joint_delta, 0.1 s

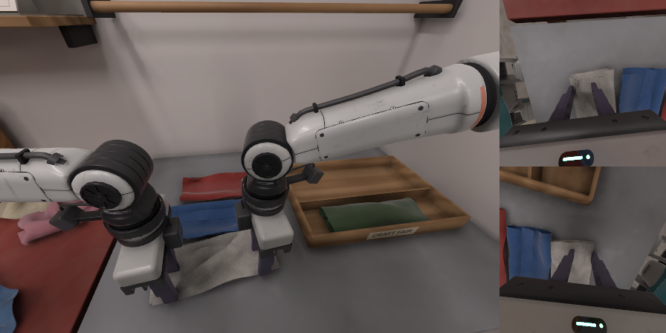R joints 116 15 -112 108 110 -69 -19, 371 -23 18, 0 0 -100, -97 -24 0, 42. L joints 99 44 -95 130 96 -87 9, 325 148 15, 0 1 -100, 97 23 0, 43. Torso joints 208. Base. Camera 157 0 412, 80 0 -60, 0 -100 0

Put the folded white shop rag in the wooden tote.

R497499498499497502501497 L493500494500490505500496
